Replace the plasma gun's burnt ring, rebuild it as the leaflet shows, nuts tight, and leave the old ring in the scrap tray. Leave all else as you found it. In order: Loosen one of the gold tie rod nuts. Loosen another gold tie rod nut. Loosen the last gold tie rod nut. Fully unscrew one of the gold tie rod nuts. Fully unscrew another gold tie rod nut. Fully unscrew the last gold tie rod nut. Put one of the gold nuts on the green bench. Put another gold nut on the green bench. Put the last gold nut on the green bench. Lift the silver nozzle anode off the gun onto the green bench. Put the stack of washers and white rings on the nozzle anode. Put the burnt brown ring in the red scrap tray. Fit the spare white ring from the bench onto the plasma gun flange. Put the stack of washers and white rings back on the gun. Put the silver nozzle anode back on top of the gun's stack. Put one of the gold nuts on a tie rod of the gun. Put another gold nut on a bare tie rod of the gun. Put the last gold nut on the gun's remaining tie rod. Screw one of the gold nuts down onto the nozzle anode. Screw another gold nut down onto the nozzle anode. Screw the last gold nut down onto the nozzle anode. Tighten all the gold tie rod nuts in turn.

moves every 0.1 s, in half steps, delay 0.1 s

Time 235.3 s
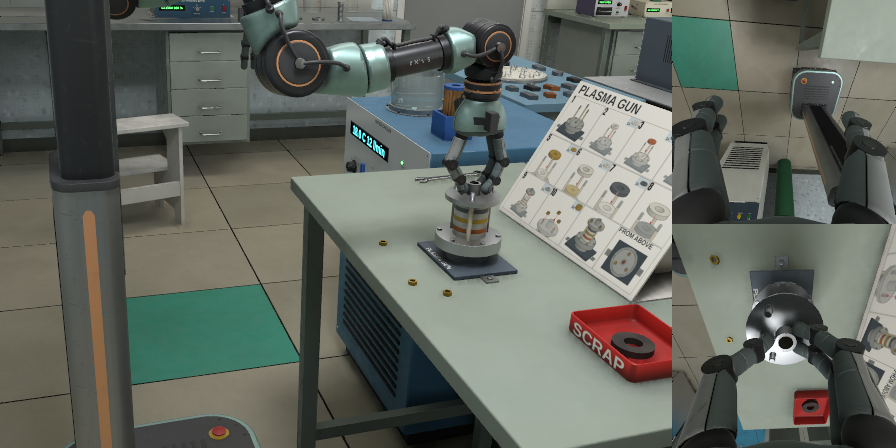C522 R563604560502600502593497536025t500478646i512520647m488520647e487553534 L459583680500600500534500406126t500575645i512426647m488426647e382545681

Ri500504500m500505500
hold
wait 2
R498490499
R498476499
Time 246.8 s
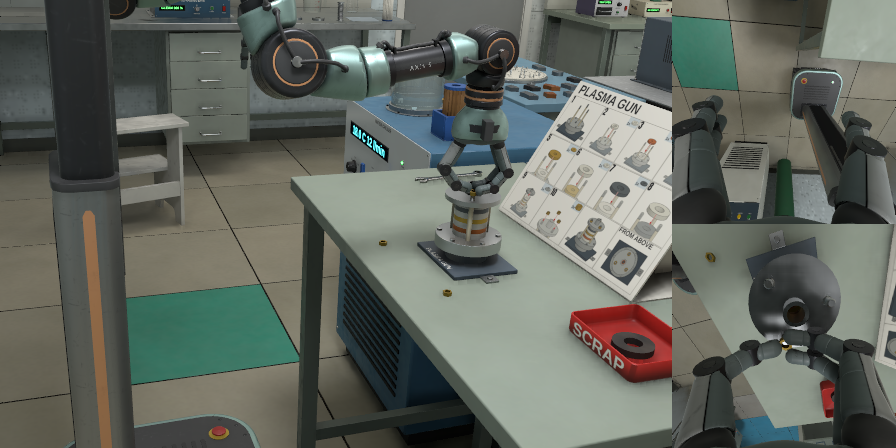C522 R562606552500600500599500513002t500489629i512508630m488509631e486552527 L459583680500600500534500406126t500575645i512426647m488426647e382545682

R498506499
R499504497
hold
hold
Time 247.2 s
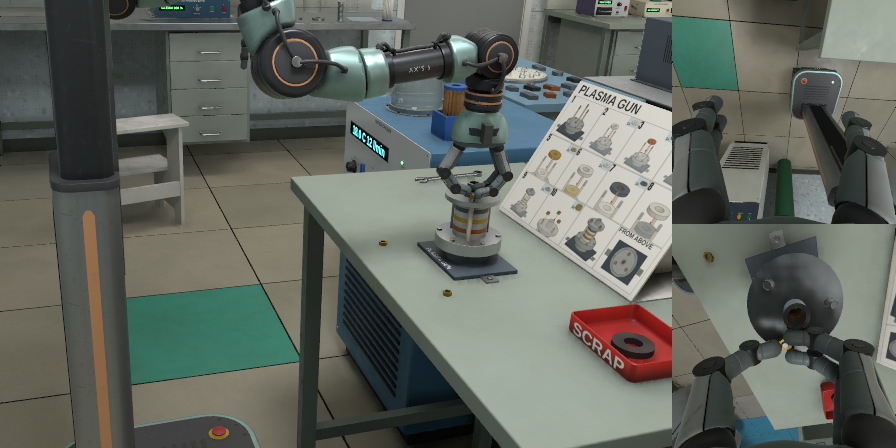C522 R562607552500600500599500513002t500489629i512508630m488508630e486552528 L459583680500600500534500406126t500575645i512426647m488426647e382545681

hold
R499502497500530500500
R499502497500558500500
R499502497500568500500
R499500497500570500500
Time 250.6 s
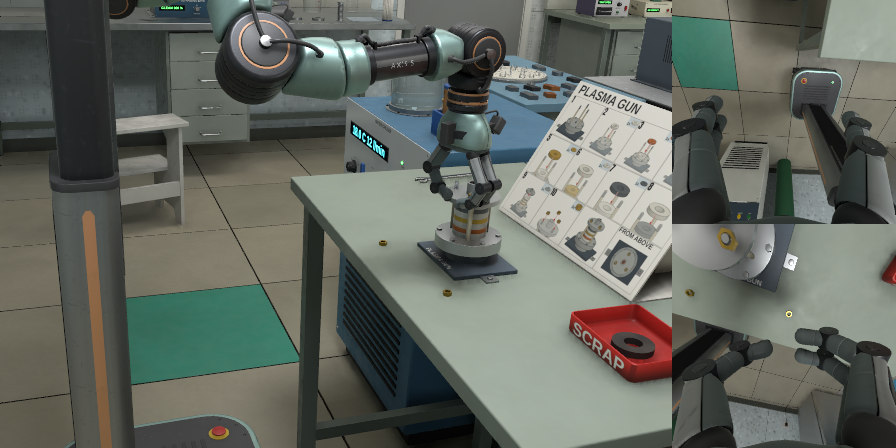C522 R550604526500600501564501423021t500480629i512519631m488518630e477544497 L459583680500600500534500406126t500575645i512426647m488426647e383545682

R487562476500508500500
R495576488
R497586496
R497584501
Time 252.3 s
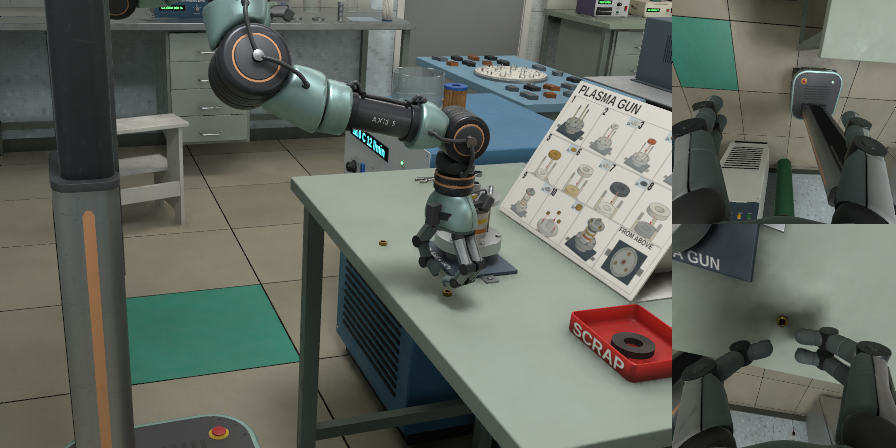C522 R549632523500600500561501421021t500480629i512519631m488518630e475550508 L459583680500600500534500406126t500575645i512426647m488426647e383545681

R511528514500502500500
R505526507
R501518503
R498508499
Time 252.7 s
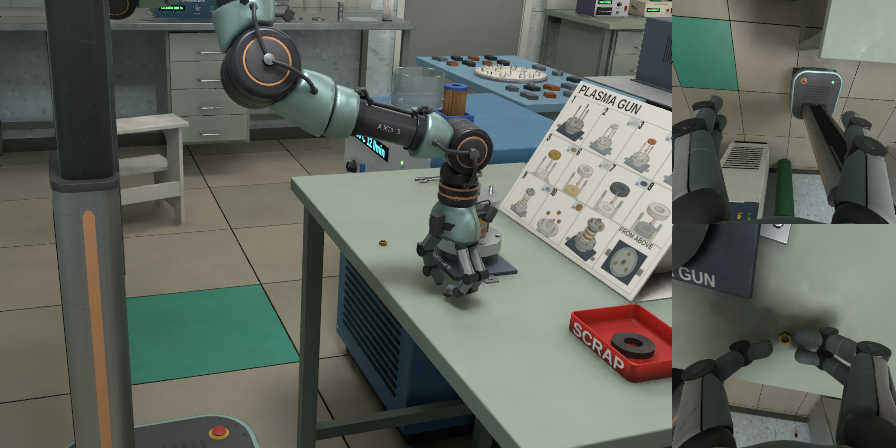C522 R551638525499600501560501420021t500480629i512519631m488518630e478551513 L459583680500600500534500406126t500575645i512426647m488426647e383545681

R496504498
hold
hold
hold
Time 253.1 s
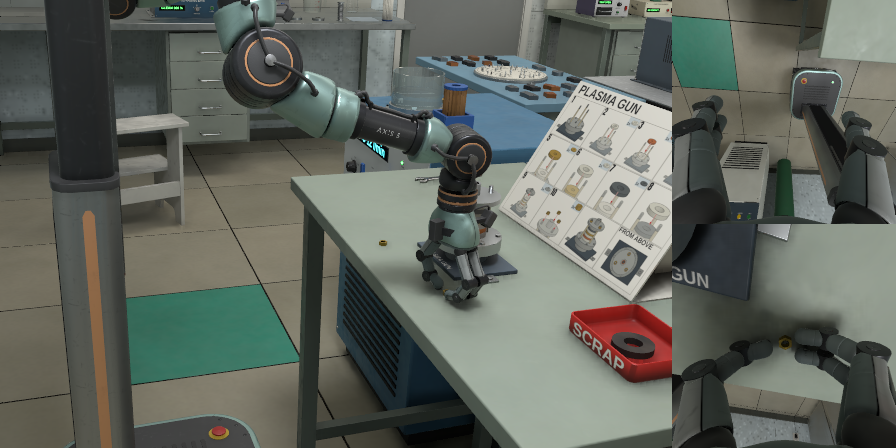C522 R551639525499600501560501420021t500480629i512519631m488518630e478551513 L459583680500600500534500406126t500575645i512426647m488426647e383545682

hold
Rt500505500i500496500m500496500
Rt500506500i500495500m500495500
Ri500495500
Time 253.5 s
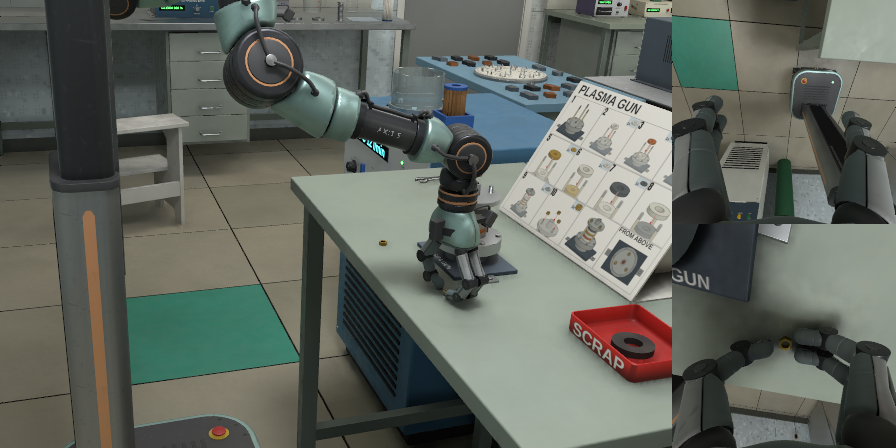C522 R551639525499600501560501420016t500483629i512516631m488516630e478551513 L459583680500600500534500406126t500575645i512426647m488426647e383545681

Rt500504500i500495500m500495500
Ri500495500m500495500
Rt500503500i500495500m500495500
Rt500503500i500495500m500495500
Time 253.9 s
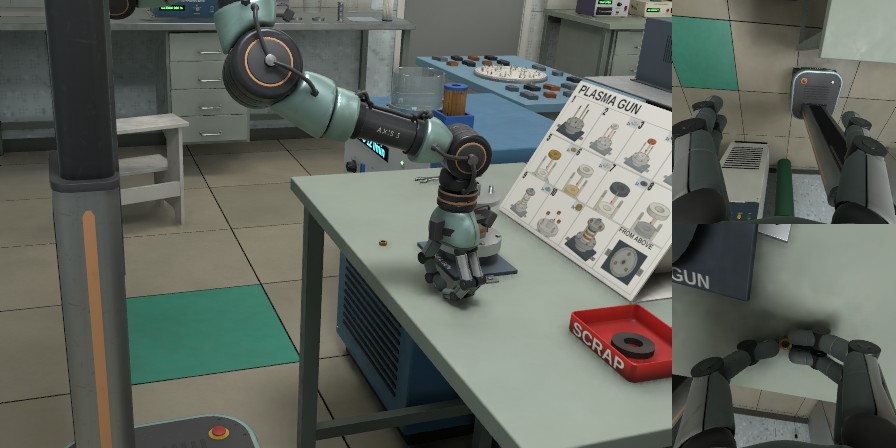C522 R551639525499600501560501420007t500487629i512511631m488511631e478551513 L459583680500600500534500406126t500575645i512426647m488426647e383545682

Rt500504500i500495500m500495500
Rt500504500i500495500m500495500
Rt500500499i500499499m500499499
Rt500502498i500498498m500498498
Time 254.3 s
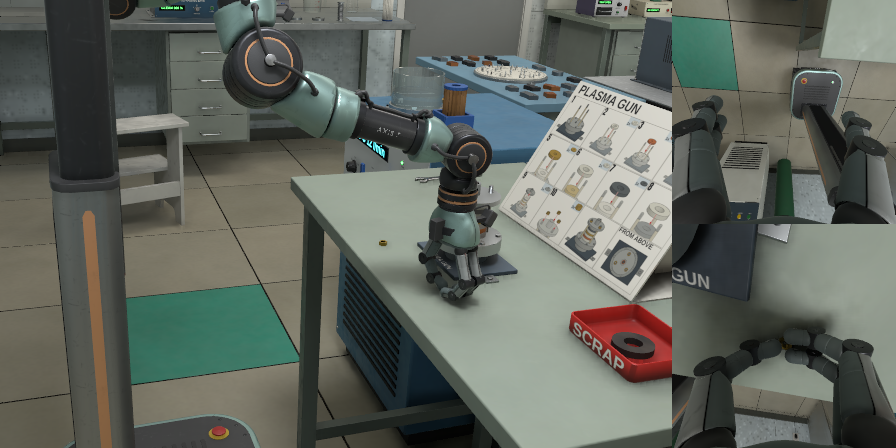C522 R551639525500600501560501420002t500489630i512508632m488508632e478551513 L459583680500600500534500406126t500575645i512426647m488426647e383545681

Rt500504496i500496496m500496496
hold
Rt500505497i500495497
Rt500505498m500495498
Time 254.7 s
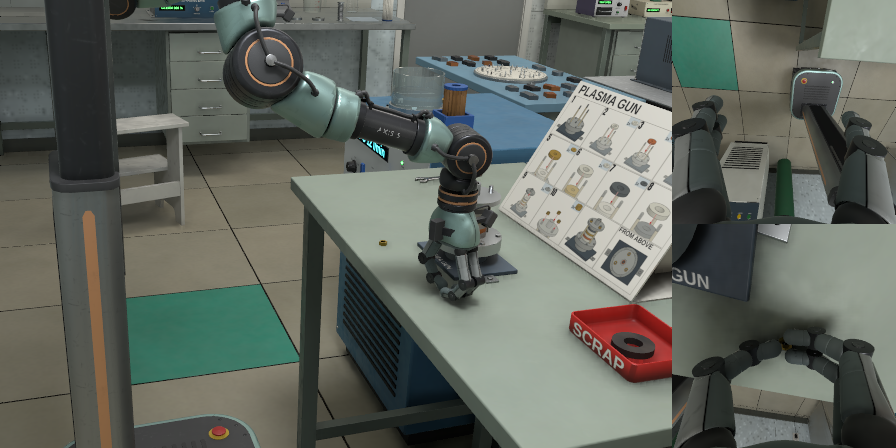C522 R551639525499600501560501420002t500489629i512508631m488508631e478551513 L459583680500600500534500406126t500575645i512426647m488426647e383545681

R498494499
R498490499
R498486499
R498486499
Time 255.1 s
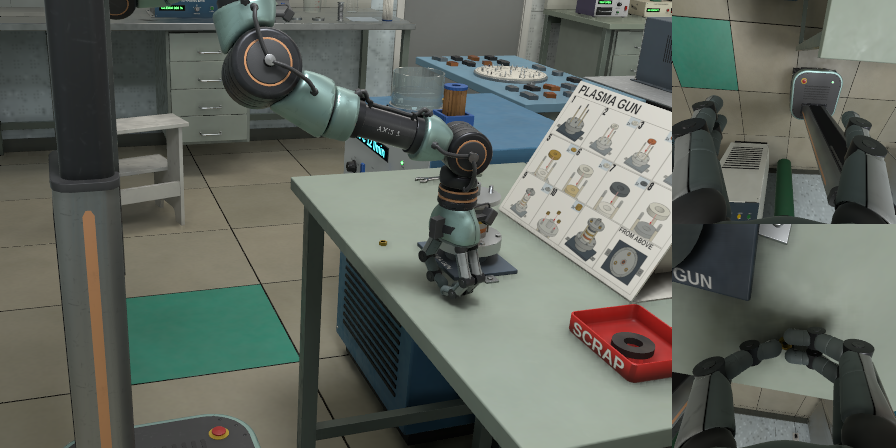C522 R551637525500600501560501420002t500489629i512508631m488508631e478551512 L459583680500600500534500406126t500575645i512426647m488426647e383545681

R498484499
R498482499
R498488499
R498494499
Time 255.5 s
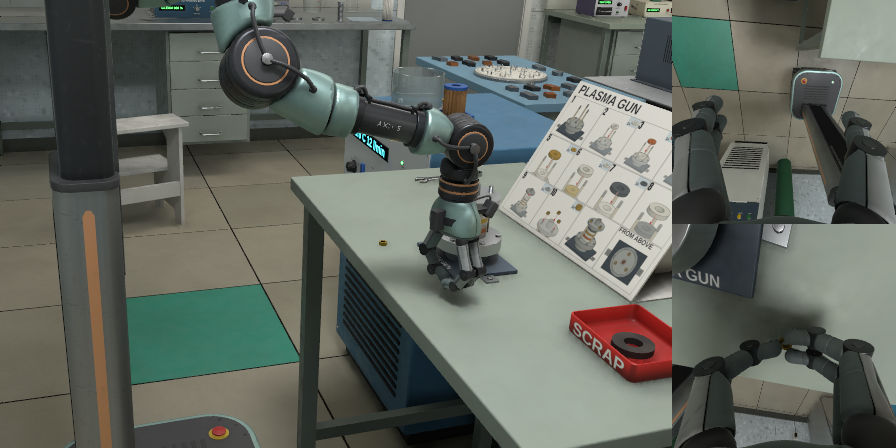C522 R551634525500600501560501420002t500489629i512508631m488508631e477551511 L459583680500600500534500406126t500575645i512426647m488426647e383545682

hold
hold
R497478501
R498452499
R498418499
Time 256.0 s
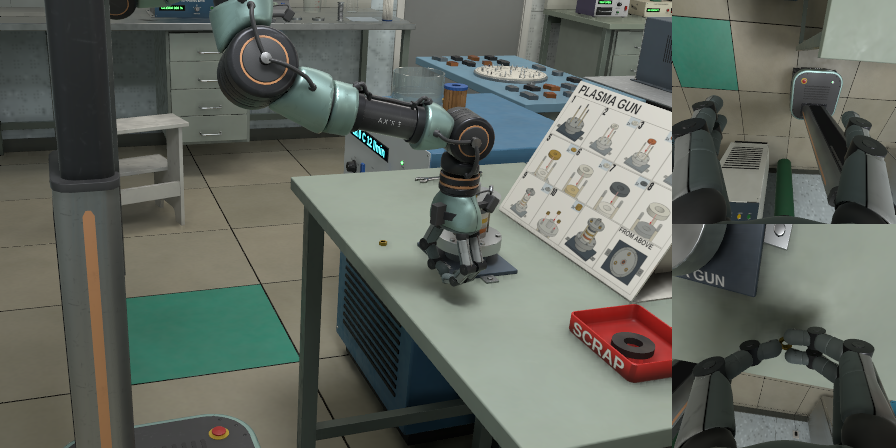C522 R551630525499600500560501420002t500489629i512508631m488508631e476550508 L459583680500600500534500406126t500575645i512426647m488426647e383545682

R500392500
R500394504500500500500
R505404512
R514430527500498500500m500495496
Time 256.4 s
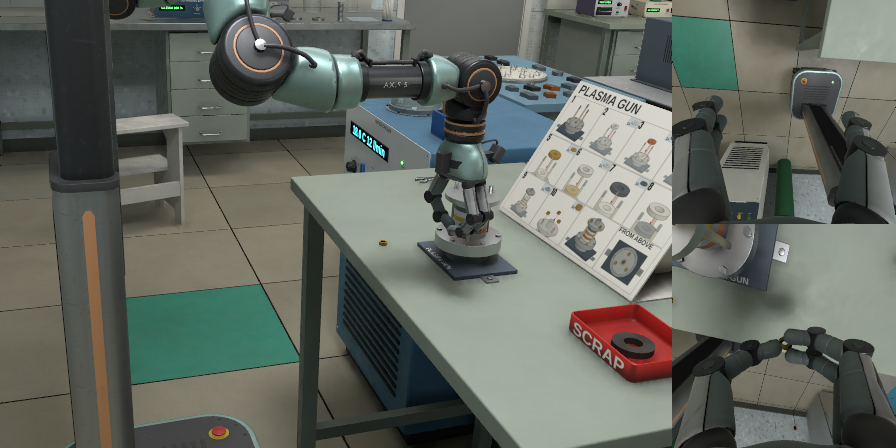C522 R552610526500600500560500420002t500489629i512508631m488508631e476547501 L459583680500600500534500406126t500575645i512426647m488426647e383545681

R525450545500494500500
R535474569499490502500
R545488589499488502500
R552496603500488500500
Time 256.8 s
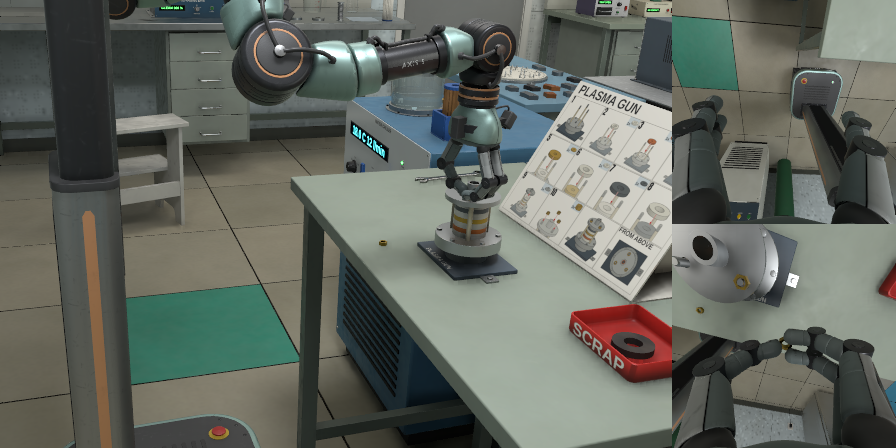C522 R559602540500600500565500424002t500489629i512508631m488508631e485550514 L459583680500600500534500406126t500575645i512426647m488426647e383545681

R556496610500486500500
R548496597500488500500
R537500574501490498500
R522510542
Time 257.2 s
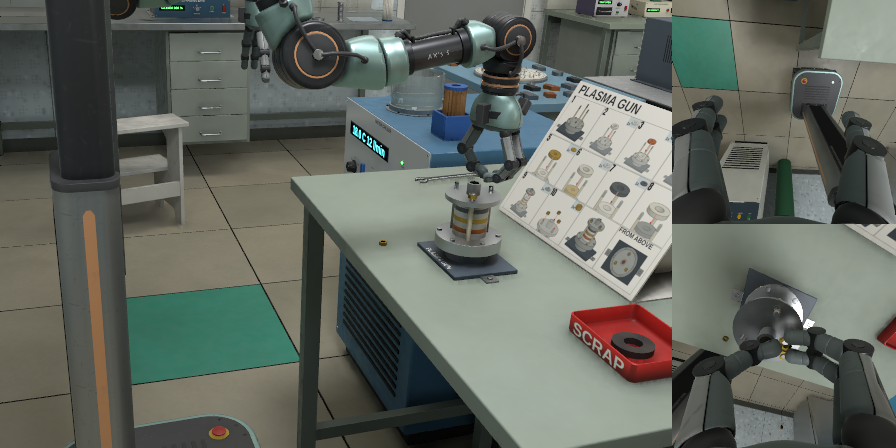C522 R571602561499600500572501430002t500489629i512508631m488508631e495549537 L459583681500600500534500406126t500575645i512426647m488426647e382545682

R506516514501498498500
R500512500
R498504499
hold
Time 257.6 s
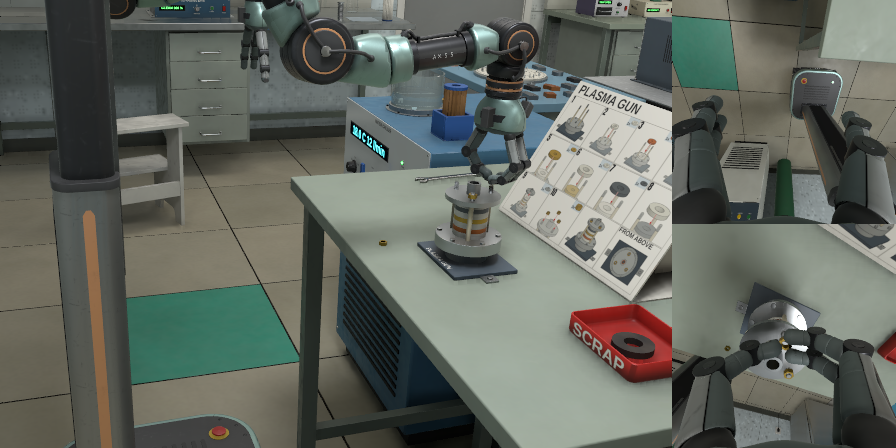C522 R572604563500600501572501431002t500489629i512508631m488508631e496549539 L459583680500600500534500406126t500575645i512426647m488426647e382545682

hold
R498502499
R498504499
R496506498
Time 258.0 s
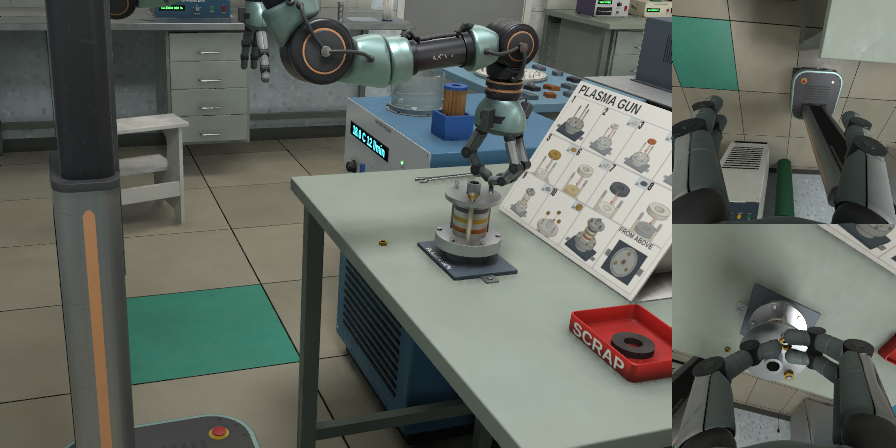C522 R572605563500600501572501431002t500489629i512508631m488508631e496549539 L459583680500600500534500406126t500575645i512426647m488426647e382545682

R496506498
R498506499
R498506499
R498506499
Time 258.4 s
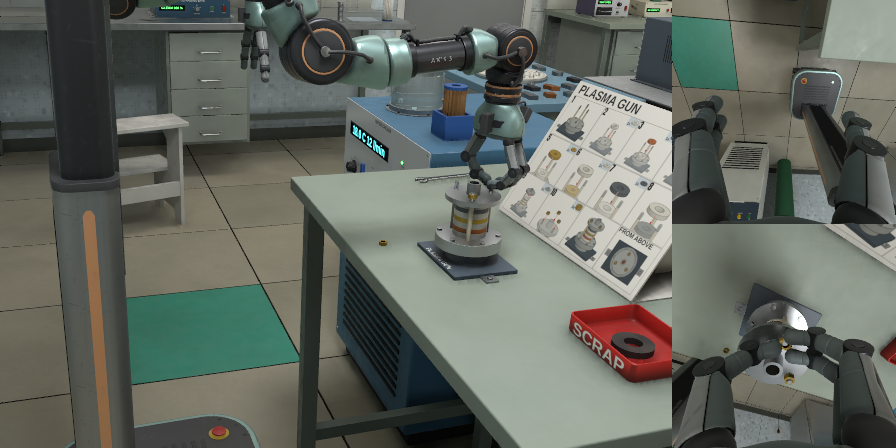C522 R572606563500600501572501431002t500489629i512508631m488508631e495549540 L459583680500600500534500406126t500575645i512426647m488426647e382545682

R498506499
hold
hold
hold
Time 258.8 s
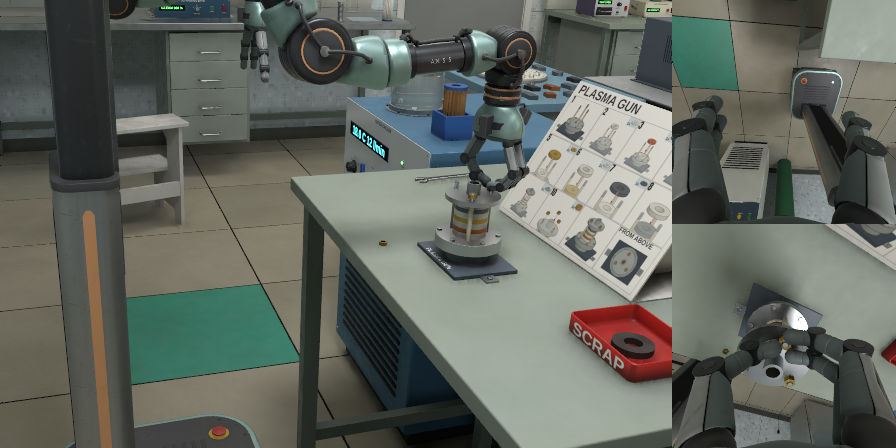C522 R571607563500600501572500431002t500489629i512508631m488508631e495549540 L459583680500600500534500406126t500575645i512426647m488426647e382545682

R498502499500528500500
R500500500500556500500
R500500500500566500500
R498500499500570500500
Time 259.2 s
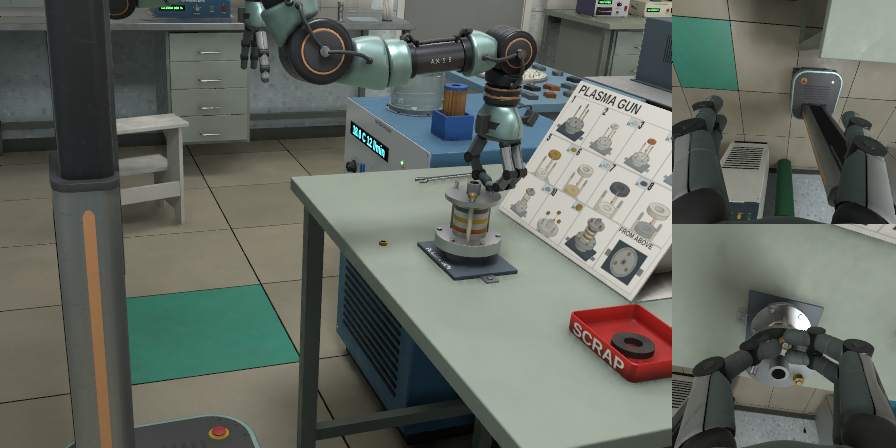C522 R572607563500600501546501411002t500489629i512508631m488508631e495549540 L459583680500600500534500406126t500575645i512426647m488426647e383545682

R499500497500568500500
R499500497499564502500
R499496497500540500500
R498492499500516500500
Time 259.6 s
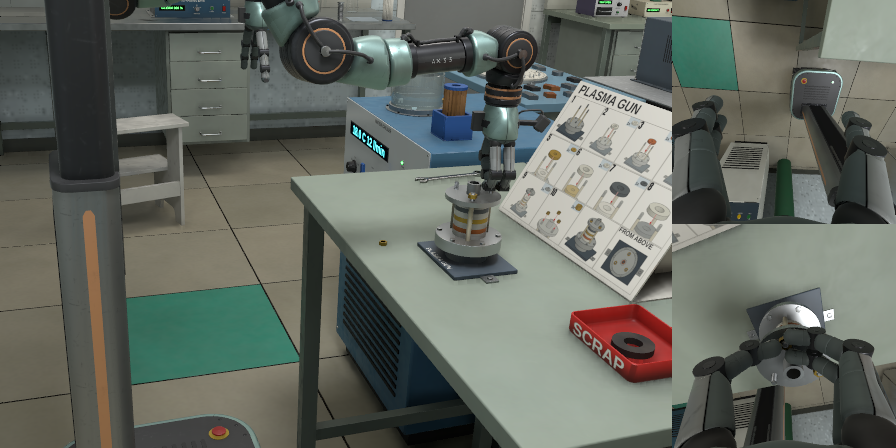C522 R572607563500600501505501400002t500489629i512508631m488508631e496549540 L459583680500600500534500406126t500575645i512426647m488426647e382545682

hold
R498492499
hold
Rt500505498i500495497m500494497
Rt500504498i500496498m500495497
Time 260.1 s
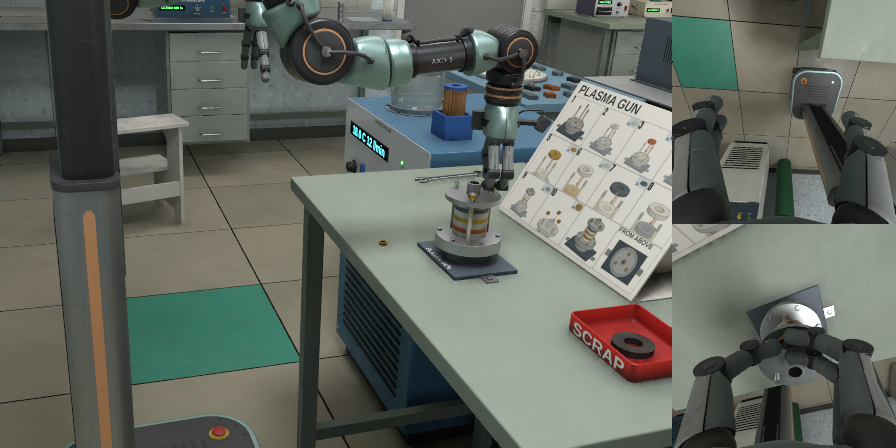C522 R572607563500600500504501400002t500489630i512508631m488508631e496549540 L459583680500600500534500406126t500575645i512426647m488426647e382545682

Rt500501499i500499499m500499499
Rt500499500i500501500m500501500
Rt500498500i500503500m500503500
Rt500496500i500504500m500504500
Rt500491500i500511500m500510500
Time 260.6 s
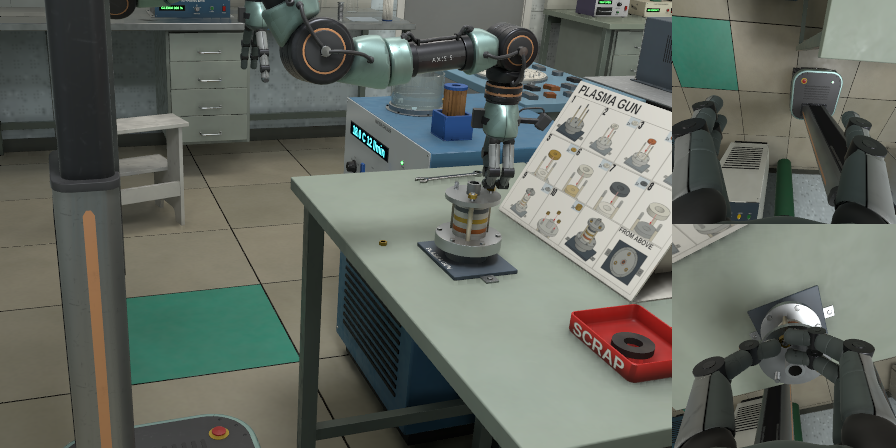C522 R572606563500600501504501400004t500488630i512509631m488509631e496549540 L459583680500600500534500406126t500575645i512426647m488426647e382545682

Rt500493499i500509500m500509500
hold
hold
hold
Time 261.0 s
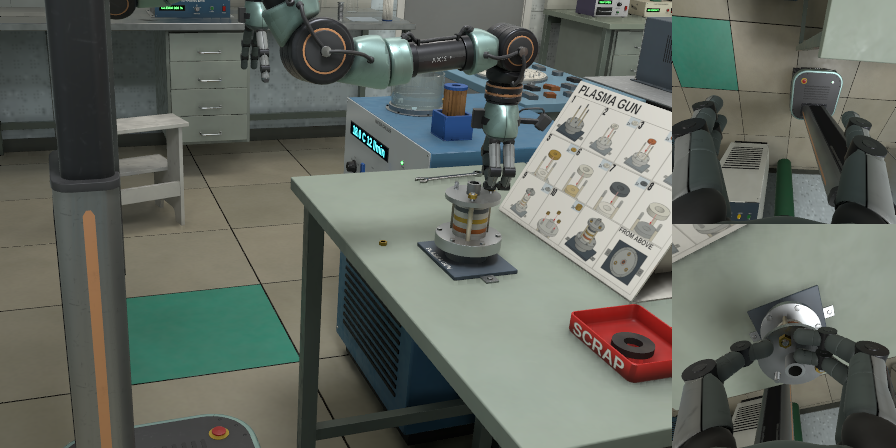C522 R572606563500600501504501400021t500480629i512518631m488518631e496549540 L459583680500600500534500406126t500575645i512426647m488426647e382545682

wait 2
R498496499
R498482499500498500500
R496470498500494500500
R487474500500474500500
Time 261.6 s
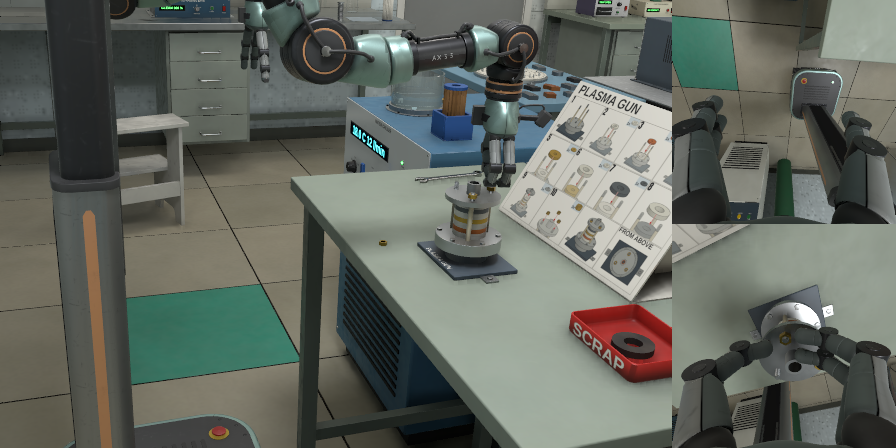C522 R572603563500600500506500400021t500480629i512518631m488518631e496549539 L459583680500600500534500406126t500575645i512426647m488426647e382545682

R476486504500448500500
R463494507500422500500
R455496509500404500500
R453498510500396500500
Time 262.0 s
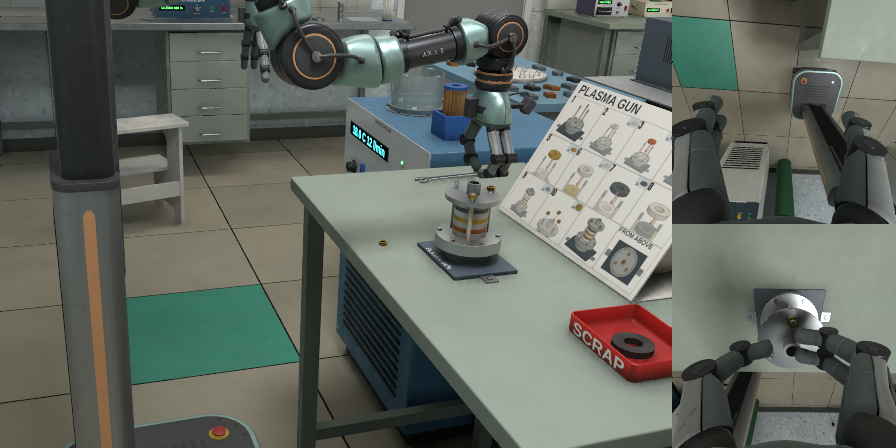C522 R565601565500600500556500417021t500480629i512518631m488518631e490552539 L459583680500600500534500406126t500575645i512426647m488426647e382545682

R454498508500396500500
R454498508500394500500
R454498508500394500500
R454500508500398500500
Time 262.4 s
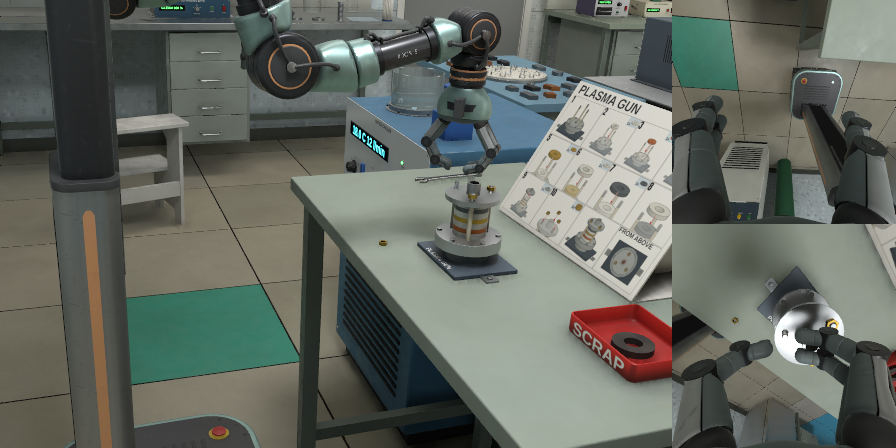C522 R555601567500600500598500480021t500480629i512518631m488518631e481555540 L459583680500600500534500406126t500575645i512426647m488426647e382545682

R453500510500394500500
R454498508500394500500
R454498508499394502500
R454500507499396502500
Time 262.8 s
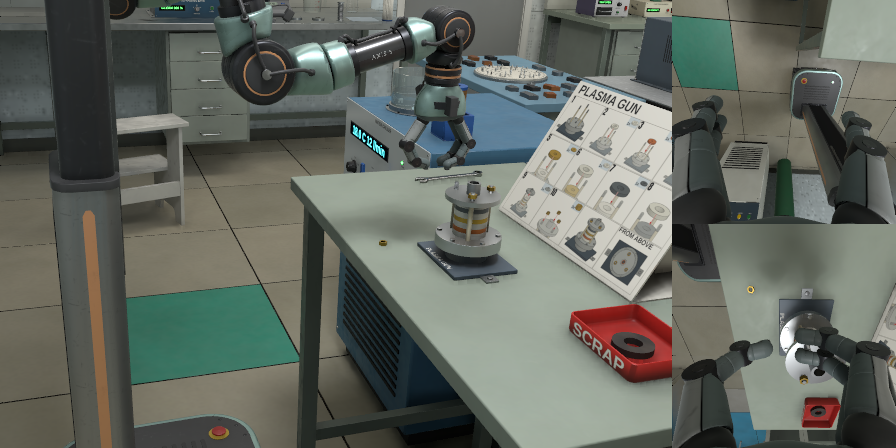C522 R546601569500600500588499548021t500480629i512518631m488518631e474557541 L459583680500600500534500406126t500575645i512426647m488426647e383545682

R455500509500396500500
R455502509500398500500
R458506508500406500500
R463520507500418500500
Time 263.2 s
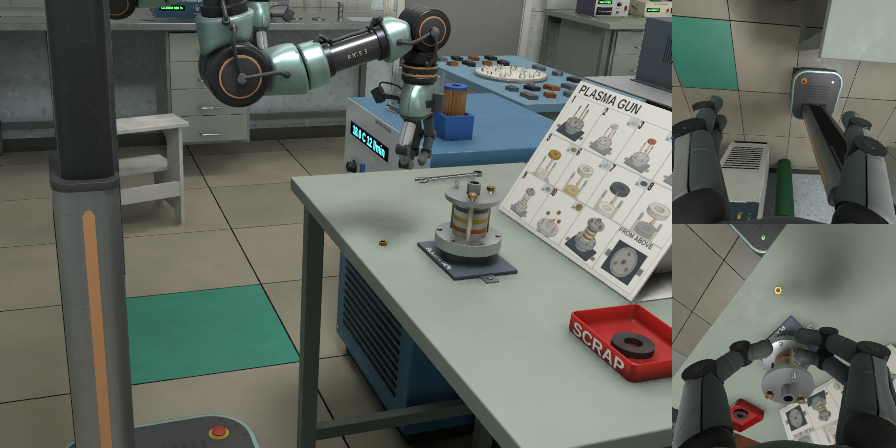C522 R536602571500600500523500597021t500480629i512518631m488518631e462558545 L459583680500600500534500406126t500575645i512426647m488426647e383545681

R471538504500436500500
R483560503500462500500
R491578500500480500500
R496586498500492500500
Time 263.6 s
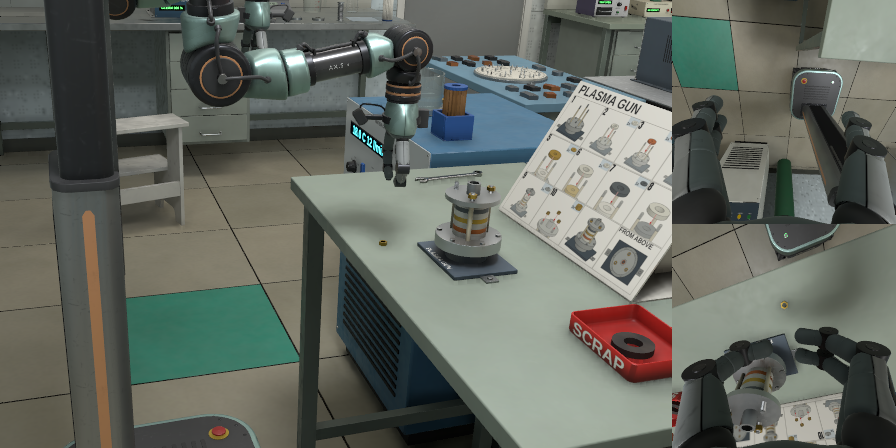C522 R532614572500600500490500599021t500480629i512518631m488518631e457559545 L459583680500600500534500406126t500575645i512426647m488426647e383545681

R497586496
R496574498
R498550499
R498524499
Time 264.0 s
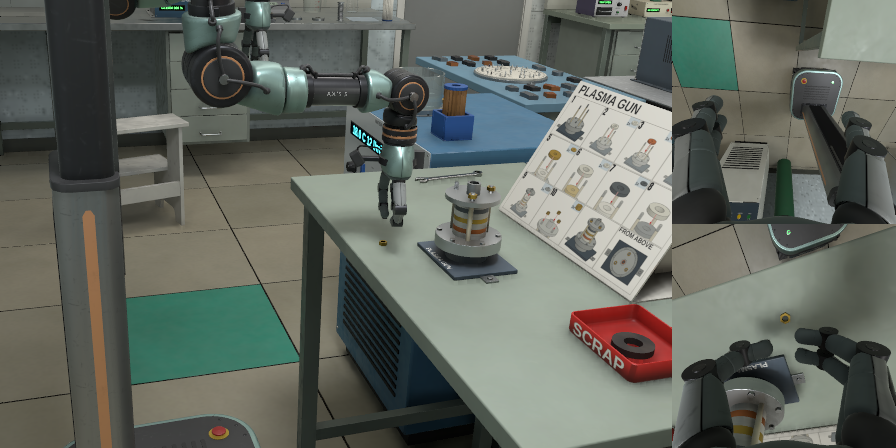C522 R532629572500600500489500599021t500480629i512518631m488518631e458559545 L459583680500600500534500406126t500575645i512426647m488426647e383545681

R498506499
hold
hold
hold
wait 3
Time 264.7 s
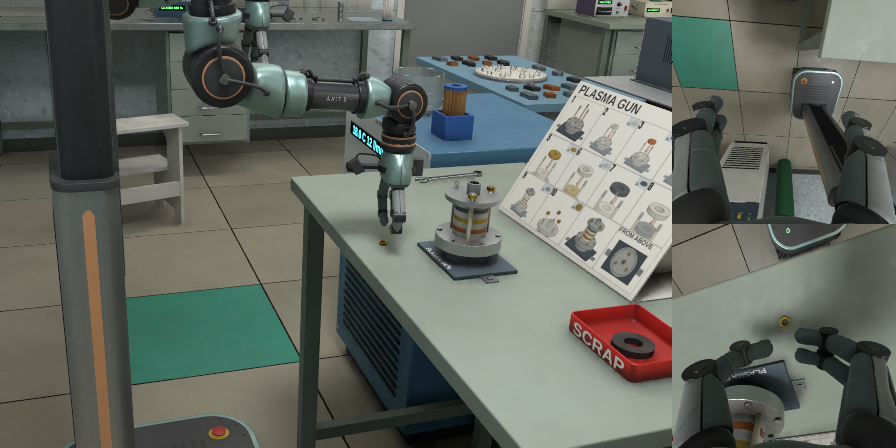C522 R532631572500600500489500599021t500480629i512518631m488518631e458559545 L459583680500600500534500406126t500575645i512426647m488426647e383545681

hold
R487510498500502500500
R479524498500506500500
R481530497
R490526497
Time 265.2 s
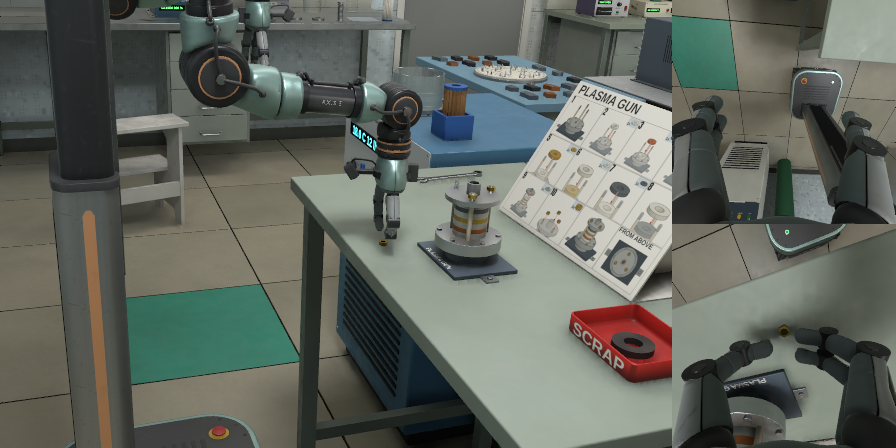C522 R529636572500600500492500600021t500480629i512518631m488518631e457559545 L459583680500600500534500406126t500575645i512426647m488426647e383545681

R495518497
R499510497
R499504497
hold
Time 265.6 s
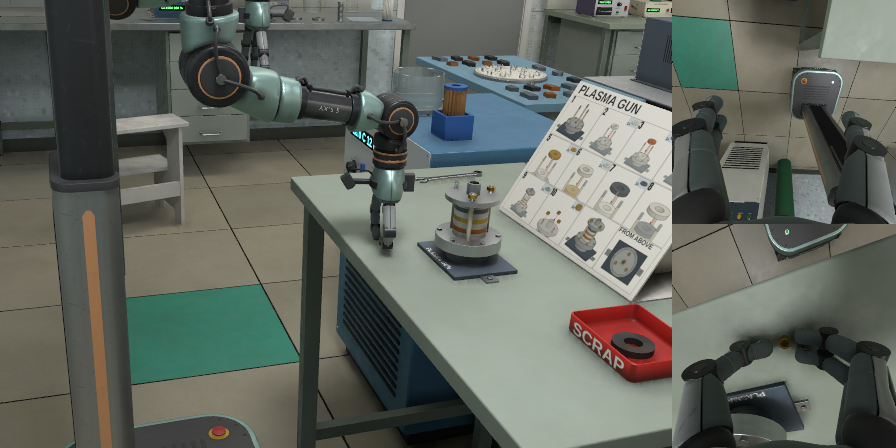C522 R529639572500600500492500600021t500480629i512518631m488518631e457559545 L459583680500600500534500406126t500575645i512426647m488426647e383545681

hold
Rt500506500i500494500m500495500
hold
Rt500506500m500495500
Rt500504500i500494500m500495500
Ri500494500m500495500
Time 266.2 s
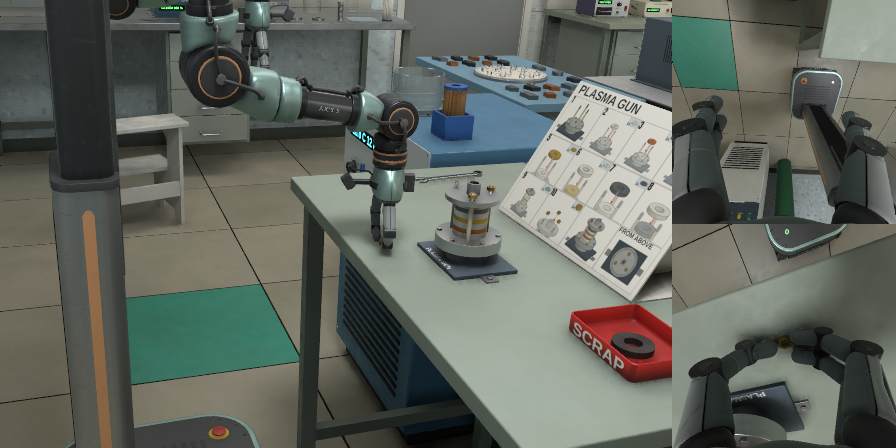C522 R528639572500600500491500600010t500486629i512513631m488514631e457559545 L459583680500600500534500406126t500575645i512426647m488426647e383545681

Rt500503500m500495500
Rt500503500i500494500m500495500
Rt500504500m500495500
Rt500499500i500499500m500499500
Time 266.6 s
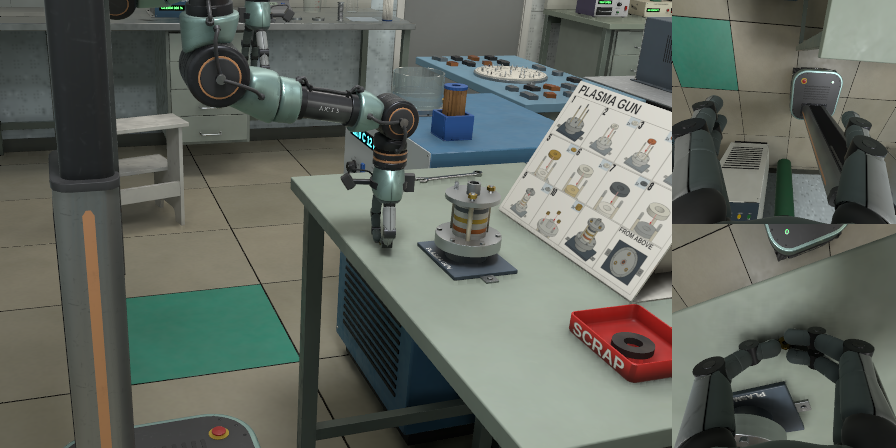C522 R528639572500600500491500600002t500489630i512507632m488509631e457559545 L459583680500600500534500406126t500575645i512426647m488426647e383545681

R498500499t500501498i500498498m500498498
Rt500503497i500497497m500497497
Rt500505497i500496497m500496497
hold
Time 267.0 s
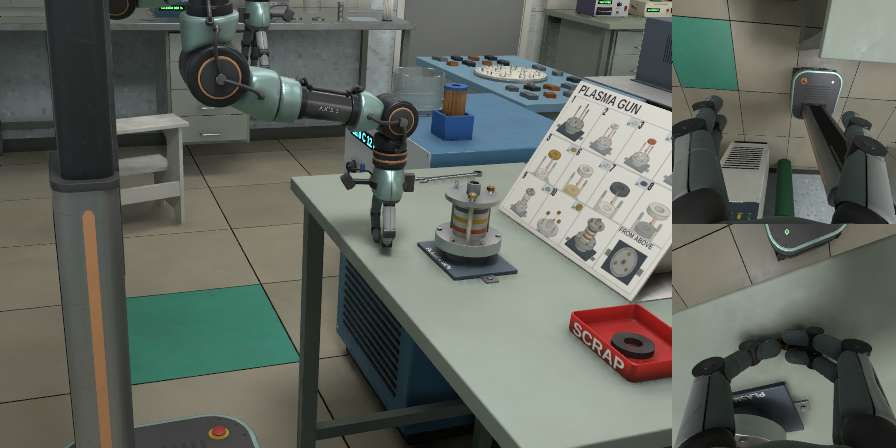C522 R528639572500600500491500600002t500489629i512507631m488508631e457559545 L459583680500600500534500406126t500575645i512426647m488426647e383545681

Ri500495497
R498496499
R498494499
R499490497
R499486497
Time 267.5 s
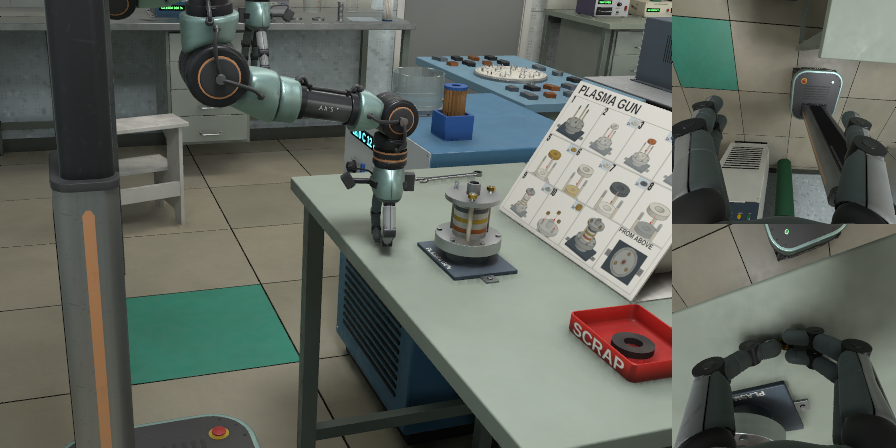C522 R528638572500600500492500600002t500489629i512507631m488508631e457559545 L459583680500600500534500406126t500575645i512426647m488426647e383545681

R497484496
R498482499
R498484499
hold
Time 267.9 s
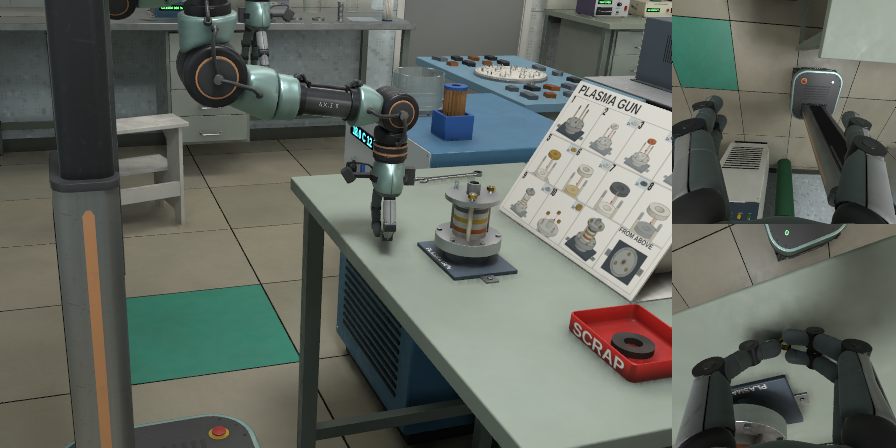C522 R528635572500600500492500600002t500489629i512507631m488508631e456559545 L459583680500600500534500406126t500575645i512426647m488426647e383545681

hold
hold
R501478498
R501452498
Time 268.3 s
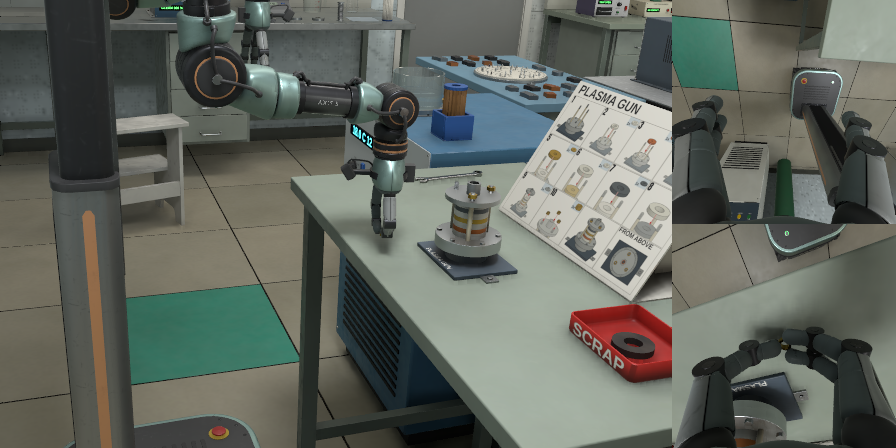C522 R528634572500600500492500600002t500489629i512507631m488508631e456559544 L459583680500600500534500406126t500575645i512426647m488426647e383545681

R498418499
R498392499
R502394496
R512406495
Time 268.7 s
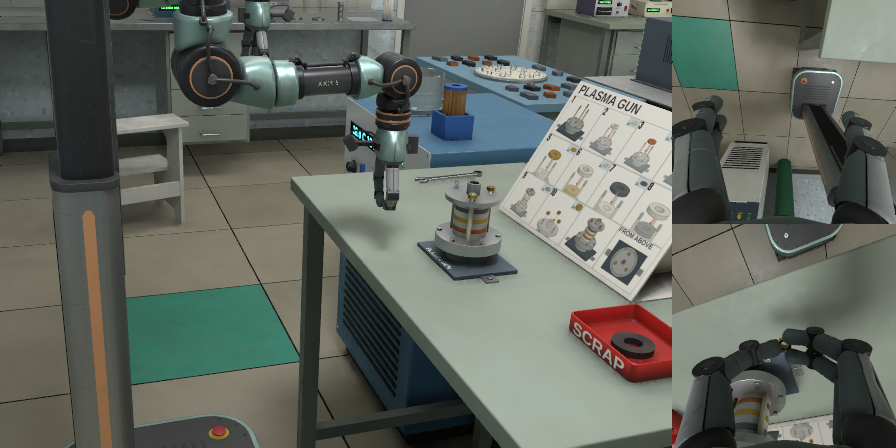C522 R529615572500600500492500600002t500489629i512507631m488508631e454558545 L459583680500600500534500406126t500575645i512426647m488426647e383545681

R531430491
R552454485
R577474480
R595490475
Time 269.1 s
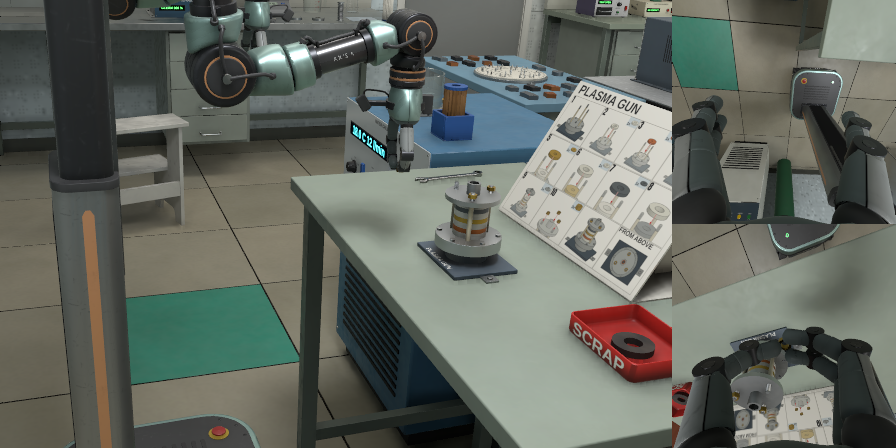C522 R537602570500600500491500600002t500489629i512507631m488508631e466558543 L459583680500600500534500406126t500575645i512426647m488426647e383545682

R597496474
R582500478
R549510486
R518518495
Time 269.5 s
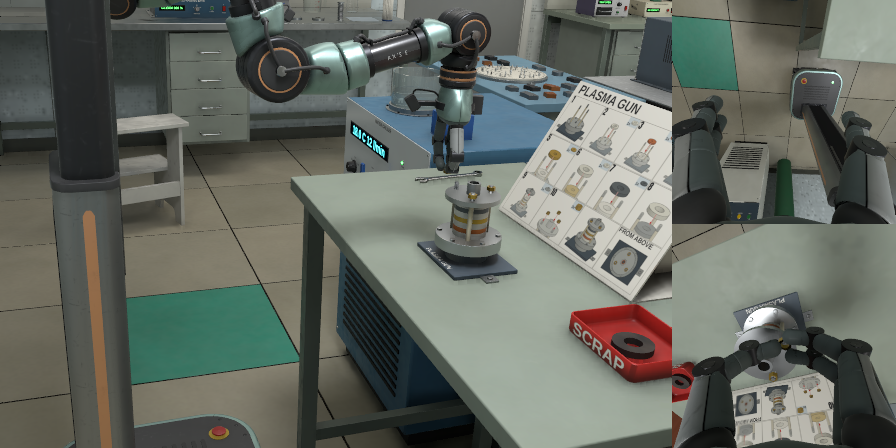C522 R557602566499600500491500600002t500489629i512507631m488508631e483554539 L460583680500600500534500406126t500575645i512426647m488426647e382545682

R499512497
hold
hold
hold
